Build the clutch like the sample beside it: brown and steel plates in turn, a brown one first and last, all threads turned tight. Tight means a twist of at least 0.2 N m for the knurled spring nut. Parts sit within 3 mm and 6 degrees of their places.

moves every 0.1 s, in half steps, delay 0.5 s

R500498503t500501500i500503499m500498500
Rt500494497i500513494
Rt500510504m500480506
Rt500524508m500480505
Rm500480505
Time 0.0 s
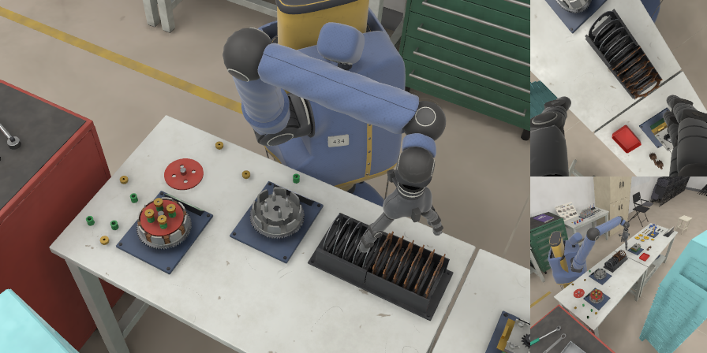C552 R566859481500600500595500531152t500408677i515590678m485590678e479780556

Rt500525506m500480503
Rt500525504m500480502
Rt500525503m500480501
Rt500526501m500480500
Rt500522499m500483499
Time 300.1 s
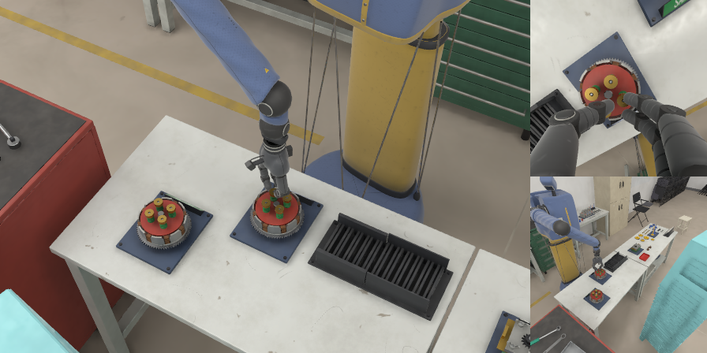C552 R492905552499600499454500589013t500481677i515517678m485517678e430744601

R501500498502500501500t500504499i500497499m500497499e497514500
R498502499502498501500t500502500i500498500m500498500e491524505
R500504500t500504499i500497499m500496499e488530508
R502508501500500500500t500510496i500492497m500492497e487536510
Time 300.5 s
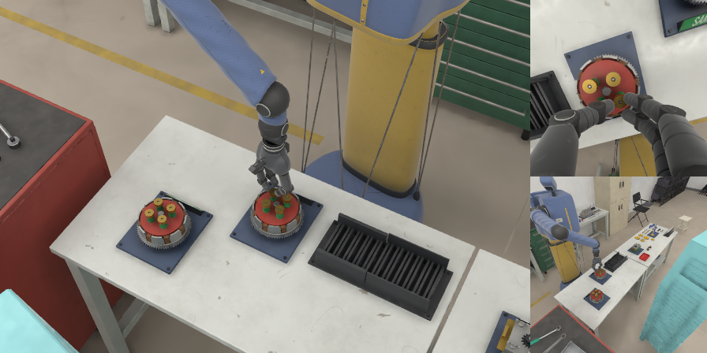C552 R491906554500600499437500577013t500481677i515517678m485517678e426750604

R504508498500512500500t500501500i500499500m500499500
R503512500500530500500t500503499i500497499m500497499
R503516500500558500500t500506498i500496499m500495499
R503522500500586500500t500506497m500496499
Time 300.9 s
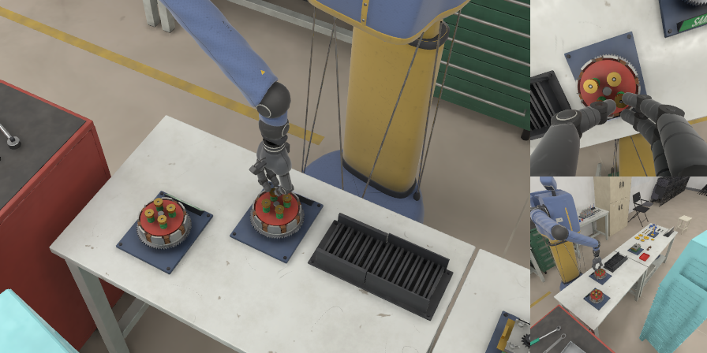C552 R491906553499600500436499577008t500484676i515515678m485515678e425751604

R503524497499600502500t500504498i500498500m500497500
R503524497499602502500t500501499i500501501m500500501e483556517
R501522498500602500500t500503499i500500501m500499501e486556517
R501522498500602500500t500505499i500498501m500498501e482554522
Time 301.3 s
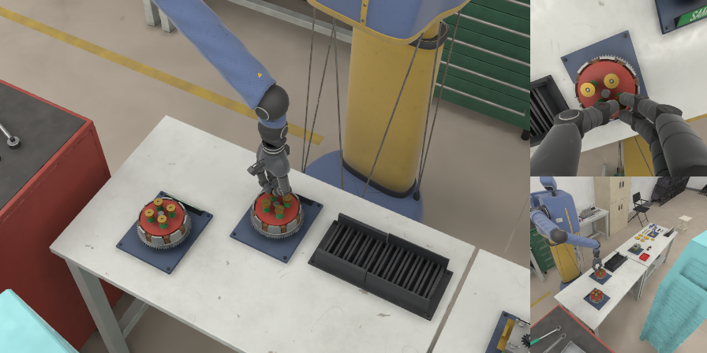C552 R491908554500600500445499583000t500489675i515510676m485510676e422757606

R501522498499600502500t500506497i500497500m500496500
R501522498497596503500
R502522501499588502500t500505497m500497500e492550516
R500522500499590502500t500506498e494528511
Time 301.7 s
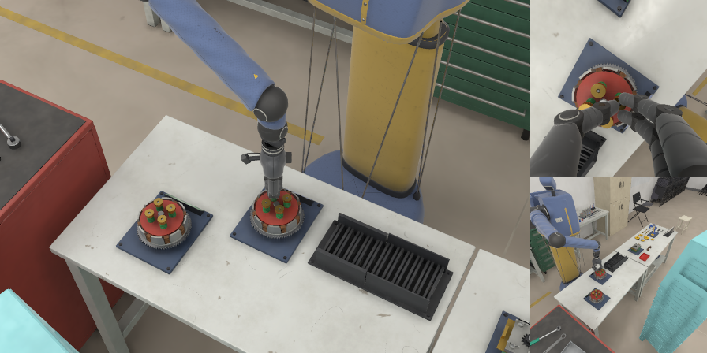C552 R491908554499600501510499600000t500490675i515509675m485509675e419766610

R500522500499594502500t500507497i500497500m500496500e494526511
R502522501499600502500t500508497i500496500m500495500e493542515
R502522504499600502500m500496500e493552518
R502520504500602503500t500507498i500499501e494550516
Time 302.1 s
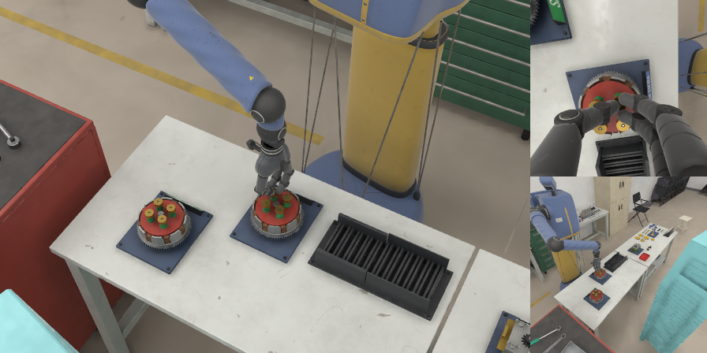C552 R490908554500600501574500568000t500490674i515509675m485509675e416774613

R503520505502600501500t500506498i500500501m500499501e494546516
R506520508500598500500t500504499i500502502m500500502
R509520508500596500500t500503499i500503502m500501502
R509520508500598500500t500502499i500504502m500502502
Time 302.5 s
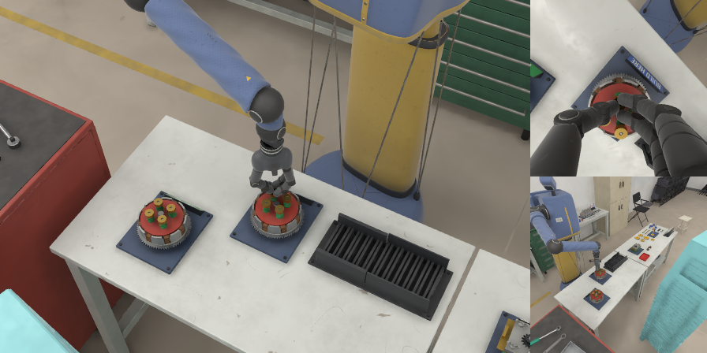C552 R490908554500600500600500505000t500490674i515507674m485507674e414779616

R509520508500598500500t500502499i500505502m500502502e498542514
R511520506501598498500t500502500e500538513
R509522505501598498500t500504499i500504502m500499501
R509522505501598498500t500506498i500502501m500497501
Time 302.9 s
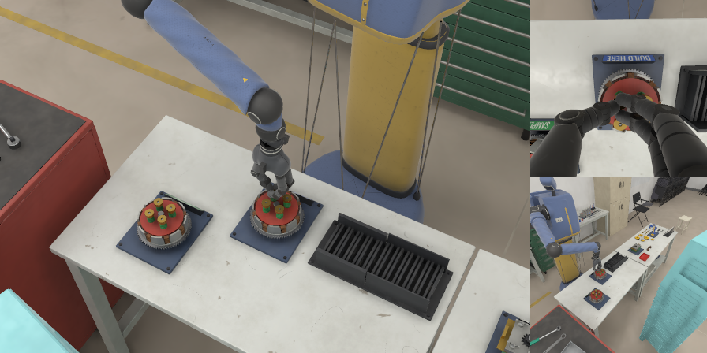C552 R489908554499600500577500436000t500491674i515505674m485506674e413786619

R509522505501598498500i500501501
R509522505501590498500e504538511
R506522505501554498500
R506522505
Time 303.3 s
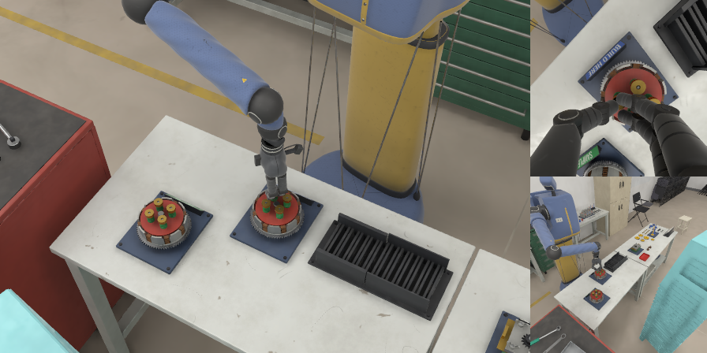C552 R490908554499600499525500403000t500489675i515505674m485509675e412792621

R506522505501504498500
hold
R508518506t500505498i500503501m500497501e500522510
R506502505t500501499i500505502m500499501e499536517
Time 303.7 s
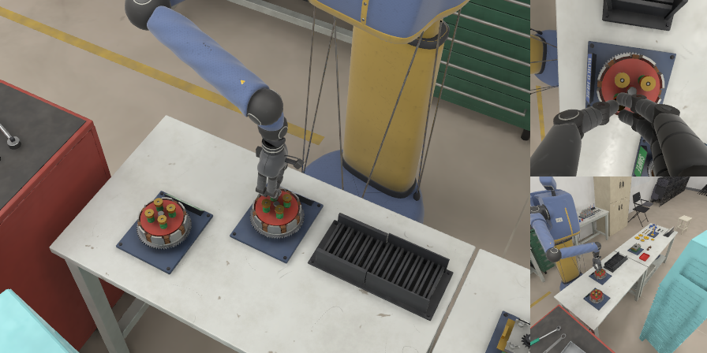C552 R491908554499600500449499414000t500489675i515506675m485511675e413798623

R506486505501496498500t500496501i500509503m500504503
R504480501501472498500t500492502i500509503m500506502e492454491
R501478496500444500500i500507502e493406474
R501484493500424500500e499422476
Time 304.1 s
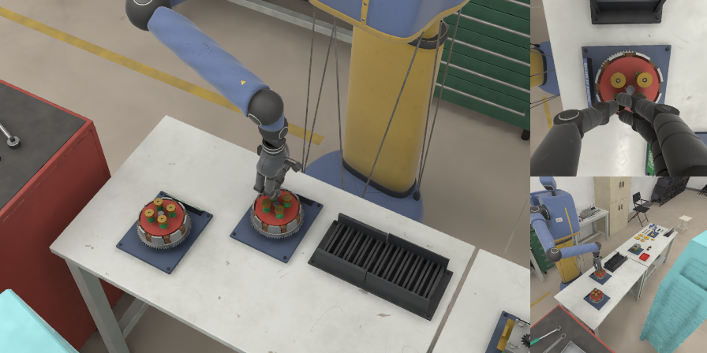C552 R491908554499600500443499418000t500489675i515506675m485511675e413799622

R501492493501412498500e500454487
R498496493501406498500e497466495
R495496493501404498500
R498496493501402498500
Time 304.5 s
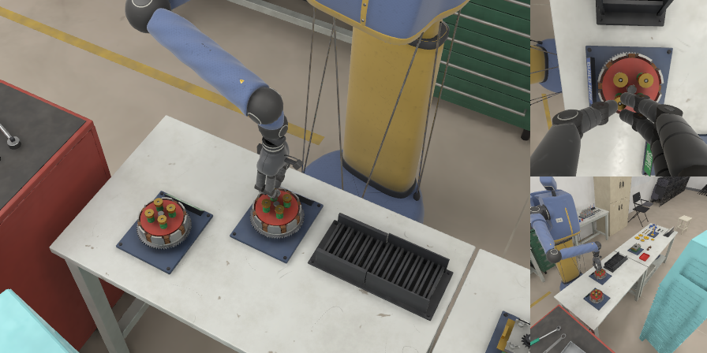C552 R491906554500600501450500413005t500486676i515513677m485514677e413798622

R501496493501402498500e502468491
R499496492498402499500
R499496492500404500500
R499498494500402500500e509468486
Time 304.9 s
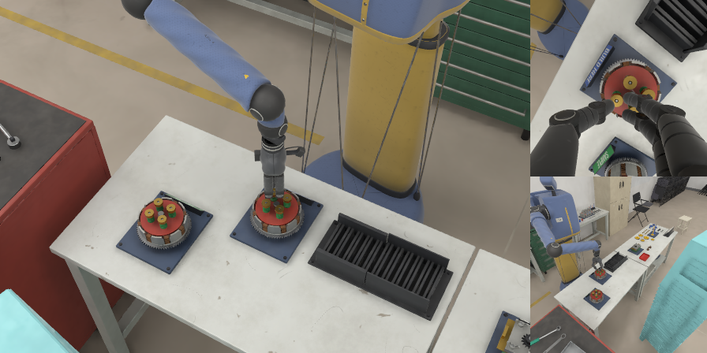C552 R490904553499600500511500401013t500482677i515517678m485517678e413784618

R499498492500404500500
R498498493500406500500
R499498494501408498500e505490494
R499498494501412498500
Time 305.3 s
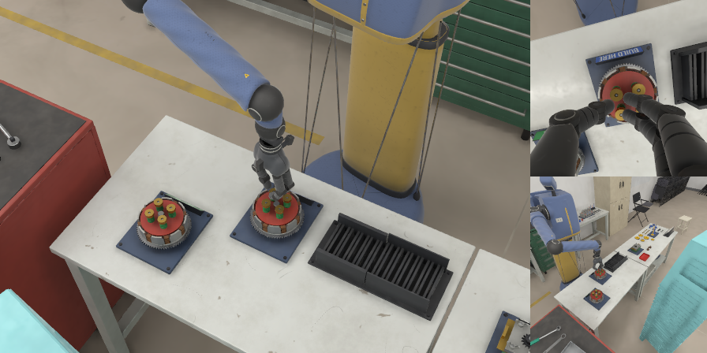C552 R489903551500600500575500434013t500482677i515517678m485517678e414777616

R499498494500412500500
R498498493500408500500
R498500493500404500500e513464485
R501500493498404499500
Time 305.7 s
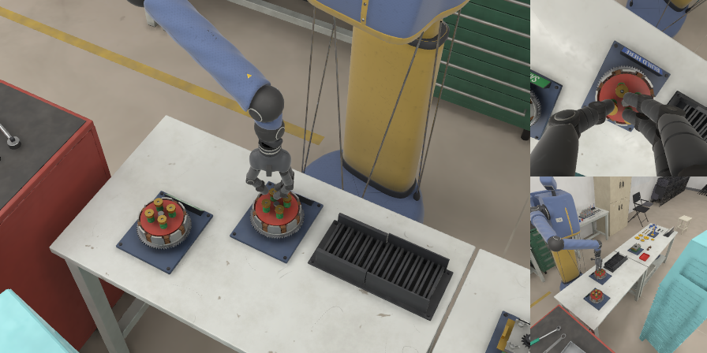C552 R489903549499600500600501500013t500482677i515517678m485517678e416770613

R501498493500404500500e516460484
R498498493501404498500
R496498492501402498500
R498502493500402500500e524464481
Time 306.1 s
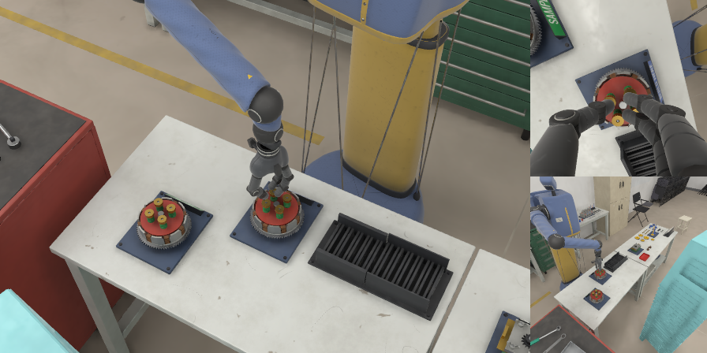C552 R488903548499600501578500563013t500482677i515517678m485517678e417766611

R499502492500404500500
R499504492500416500500
R498508493498436499500
R500506497500464500500
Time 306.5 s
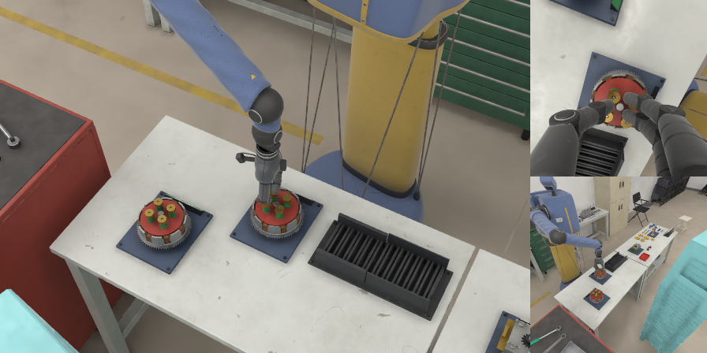C552 R487904546500600500516500599013t500482677i515517678m485517678e421757607

hold
hold
R503496500500500500500
hold
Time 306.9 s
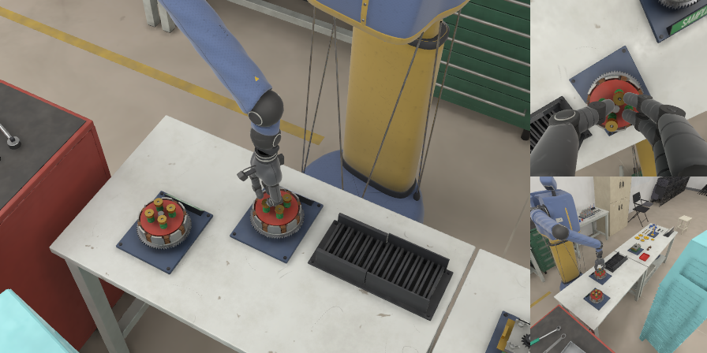C552 R486905545499600501450499586013t500482677i515517678m485517678e427750603

hold
R502502501498500499500t500504500i500496500m500496500
R500506503t500505498i500496498m500496499
R500508503t500503500i500497500m500498500
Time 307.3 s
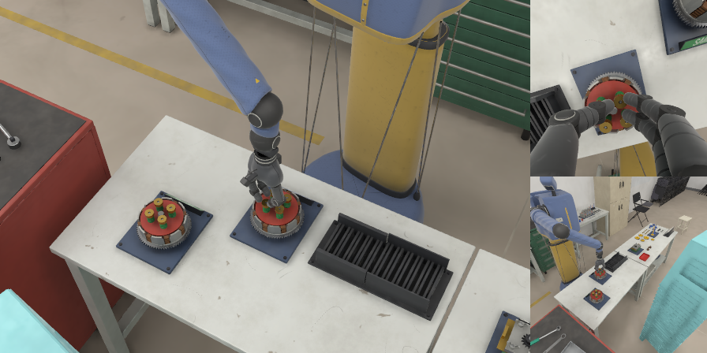C552 R486906544499600500436499577013t500482677i515517678m485517678e428749602

R503508500500504500500t500505499i500496499m500497499
R504510498500516500500t500510496i500492497m500492497e497516500
R504516498500534500500t500514493i500488495m500488495e492526504
R504520498500562500500t500509496i500491498m500491497e485544508
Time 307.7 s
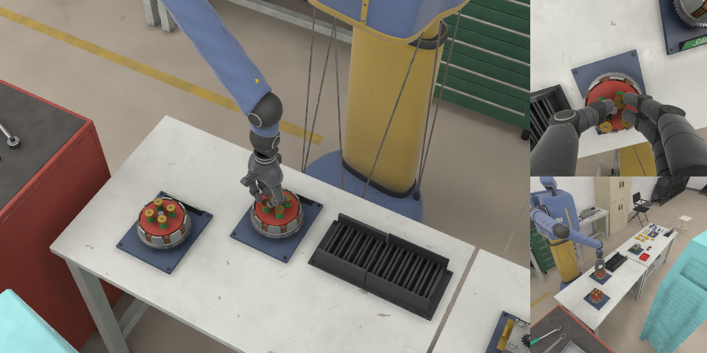C552 R486906544500600500436500577012t500482677i515516678m485516678e427749602

R501524498500586500500t500503499i500499501m500495498e476558516
R501524498500596500500i500499501e473566520
R500524500500600500500m500494498e476566519
R500524500500600500500t500504499
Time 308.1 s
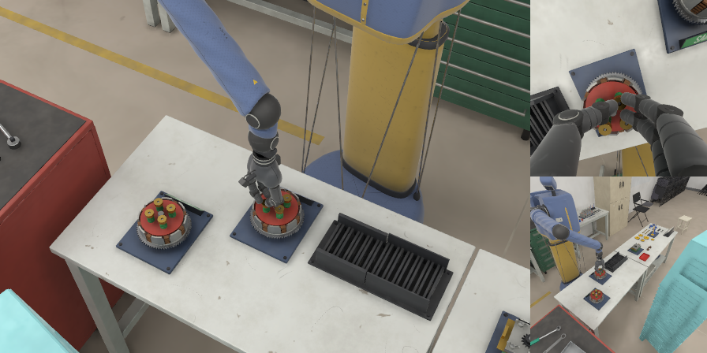C552 R485907544500600500438500579003t500488676i515513677m485514677e427750603

R499522502501600498500t500504498i500498501m500493497
R497522503501600498500t500504499e479560522
R498522506501600498500e482554522
R500520510501600498500m500497499
